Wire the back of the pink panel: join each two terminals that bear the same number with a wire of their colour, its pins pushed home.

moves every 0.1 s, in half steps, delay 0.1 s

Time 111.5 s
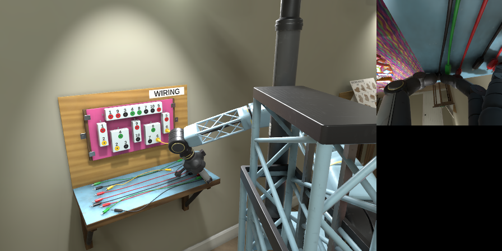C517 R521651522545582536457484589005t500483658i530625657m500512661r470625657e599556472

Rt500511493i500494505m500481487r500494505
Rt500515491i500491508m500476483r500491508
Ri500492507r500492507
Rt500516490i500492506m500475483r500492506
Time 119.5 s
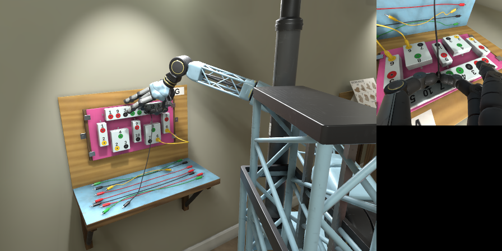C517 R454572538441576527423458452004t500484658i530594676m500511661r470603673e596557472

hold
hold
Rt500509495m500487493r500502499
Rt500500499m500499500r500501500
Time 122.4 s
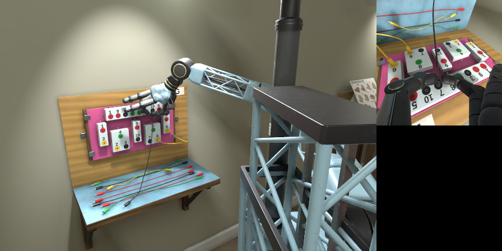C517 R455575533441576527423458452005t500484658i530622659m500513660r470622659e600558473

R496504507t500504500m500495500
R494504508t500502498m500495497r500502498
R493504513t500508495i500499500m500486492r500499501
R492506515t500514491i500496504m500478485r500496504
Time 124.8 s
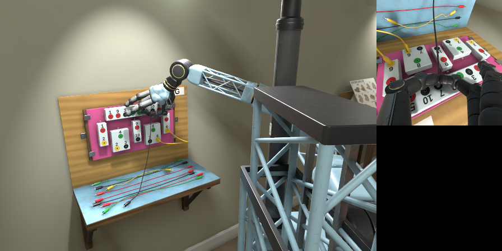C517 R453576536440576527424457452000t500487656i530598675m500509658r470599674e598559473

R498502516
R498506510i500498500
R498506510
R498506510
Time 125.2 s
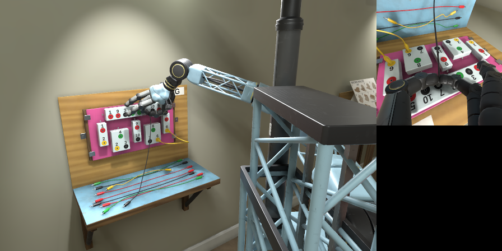C517 R454575536441576527423457452000t500487656i530596676m500509658r470599674e598558473

R497506508
hold
Rm500477486
Rt500509495i500507497m500485491r500504498
R498506507t500498500i500520489m500500498r500506497
R503504503t500491502i500523486m500511501r500515491
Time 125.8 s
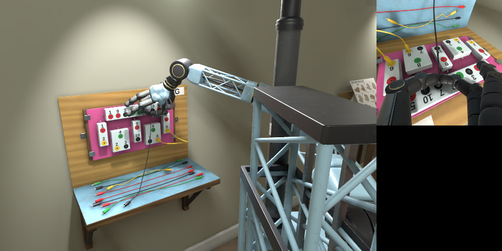C517 R454575535441576527423457452000t500487656i530596675m500509658r470599674e598558473

R507502499t500490503i500519487m500513502r500516490
R516496491t500490503i500513490m500513503r500516489e494500500
R527488480t500495500m500506501r500513490e507496499
R540484470500498500500t500498499m500501500e521490496
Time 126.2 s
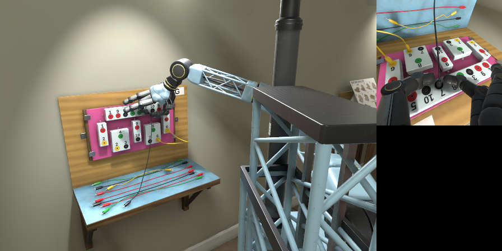C517 R455575535441576527423458452019t500478658i530621660m500521660r470616664e599558473

R546482459501496499500e534486493
R547484445503492497500m500498500r500502498e537488493
R540488429504490496500m500499500e538490491
R528500416506484497500t500501501e530494494
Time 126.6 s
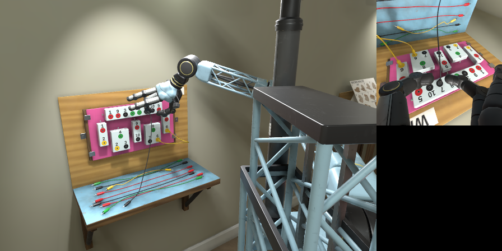C517 R463572527441576527424459450022t500476657i530624657m500522660r470624658e609556471

R516512406509478495500e520498495
R499528402510472493500e503504500
R485540402512470492500e489508505
R473554407512468492500e474516511
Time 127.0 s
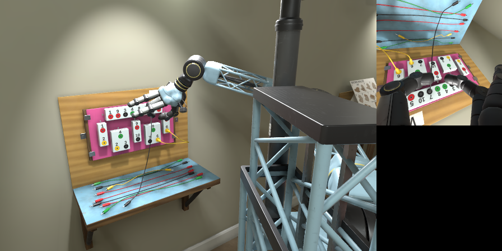C517 R466574509440576524430465437021t500477658i530624657m500521660r470625657e618556470

R467564416512468492500e466520513
R463572422512470492500e457526516
R460574428510470493500e451526516
R457580431510470493500e446528515
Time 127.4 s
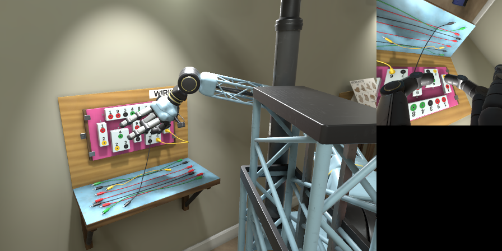C517 R459586492440578518444475421021t500477658i530624657m500521660r470625657e615560471

R457582436511470495500e440530515
R455584441513472493500e437532515
R454584442511472495500e433530514
R454586445510474493500e429530512
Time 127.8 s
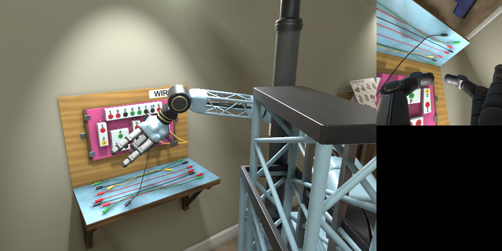C517 R450602478441580512461485409021t500477658i530624657m500521660r470625657e607566474

R455586449510474493500e428532511
R455586449511474495500e426536509
R458582452511476495500e429532506
R466568461510480496500e438526504
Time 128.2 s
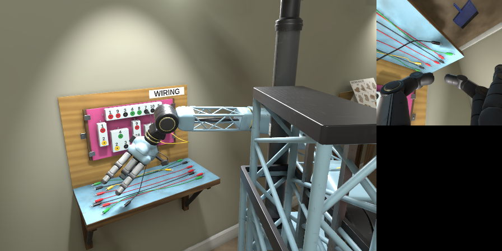C517 R440620467443582508478494403021t500477658i530624657m500521660r470625657e596573476

R471556469506484497500e445526503
R482538481504488499500e458522502
R488526487501492499500
hold
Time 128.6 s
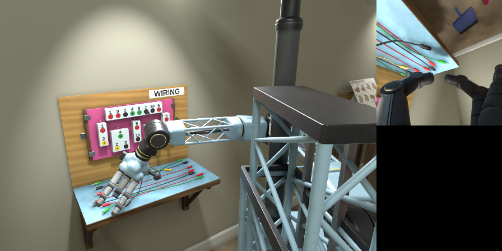C517 R434632461444583505490499401021t500477658i530624657m500521660r470625657e588578477

R500504497
hold
hold
R507496504500504500500
R513490507501508499500
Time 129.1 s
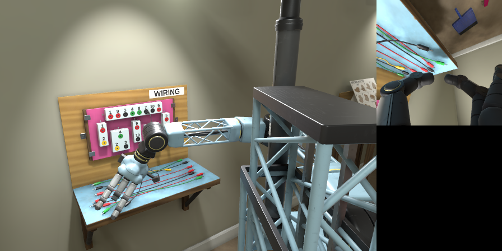C517 R433633460444583504491499400021t500477658i530624657m500521660r470625657e588578477

R524482513501514499500
R533474518499520499500
R544464527499528499500e514464495
R551456534499536499500e514456492
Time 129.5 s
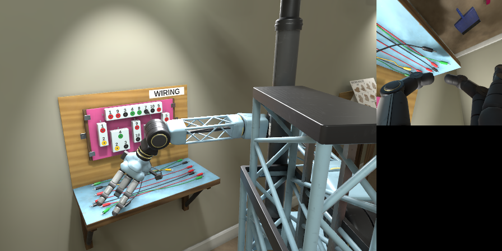C517 R437630463446583510482500402021t500477658i530624657m500521660r470625657e591574476

R556452536499538499500e514450489
R560450537497540497500e516446488
R560450537499540496500e512446486
R557450537499540496500e508444485
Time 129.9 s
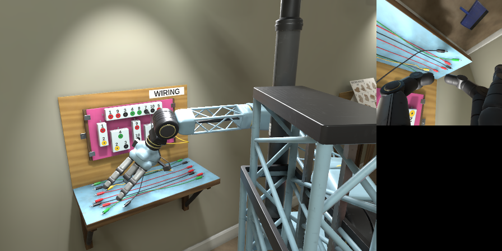C517 R448620470451584522457499410021t500477658i530624657m500521660r470625657e598564474

R557452537499540496500e503444483
R558452539499542496500e503446483
R557452537499540496500e501448483
R553454536500538497500e498452483
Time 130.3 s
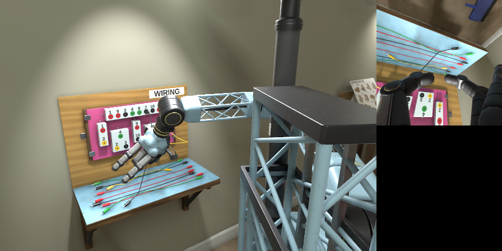C517 R460610478461586534434499425021t500477658i530624657m500521660r470625657e604554471

R546460531500532497500
R537468525499526499500
R526478516499518499500
R519486512500512497500
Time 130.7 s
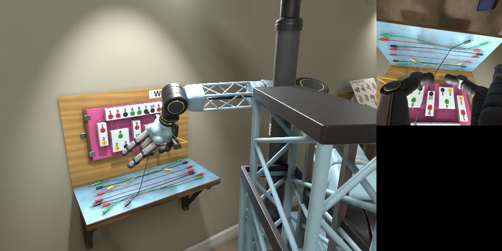C517 R469601485470586541418499443021t500477658i530624657m500521660r470625657e607545467

hold
R504500502500502500500
hold
hold
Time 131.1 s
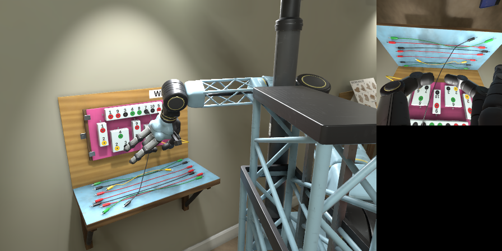C517 R471599486474587542415500447021t500477658i530624657m500521660r470625657e607543466

R499504499500496500500
R496508496500492500500
R490516493500486500500e481522512
R483522488500480500500e483532516
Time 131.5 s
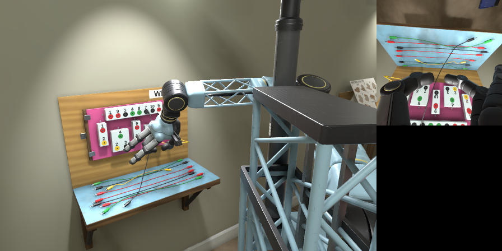C517 R471600486472587542416500445021t500477658i530624657m500521660r470625657e607543466

R478530485500472503500e484540518
R472534482500464503500e484542518
R471538481500460503500e482550519
R468540481500460503500e480552519
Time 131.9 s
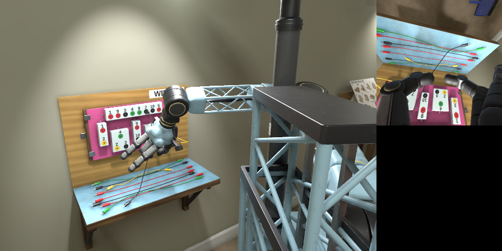C517 R466605483465586536428499431021t500477658i530624657m500521660r470625657e608551469

R468540481500460503500e477554519
R468538481500460503500e475552518
R468538481500460503500e471552516
R468536481500460503500e471556516
